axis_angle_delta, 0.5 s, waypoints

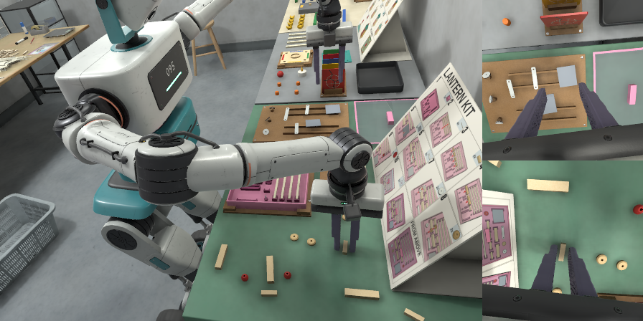R 564 -246 12, 0 0 -100, -100 6 0, 20. L 515 306 123, 0 0 -100, 100 8 0, 58. Base. Camera 548 -725 647, -27 74 -62, 96 22 -16

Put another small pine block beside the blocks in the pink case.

right position: 0.0 0.0 0.1; rotation: -0.19 -0.68 0.71 0.2; gripper: 0.3
left position: 0.0 0.0 0.0
base: 0.0 0.0 0.0
